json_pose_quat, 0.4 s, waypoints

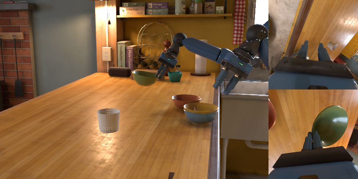R 749 -184 1084, 49 5 -87, 86 12 49, 8. L 425 327 1132, 50 15 -85, 81 28 52, 36. Camera 443 1503 1368, 25 -95 -21, -97 -25 -1
{"right": {"position": [0.749, -0.184, 1.084], "rotation": [0.173, 0.636, 0.729, 0.185], "gripper": 0.008}, "left": {"position": [0.425, 0.327, 1.132], "rotation": [0.167, 0.560, 0.783, 0.213], "gripper": 0.036}}

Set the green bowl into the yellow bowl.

{"right": {"position": [0.632, -0.084, 1.088], "rotation": [0.131, 0.540, 0.813, 0.177], "gripper": 0.000}}
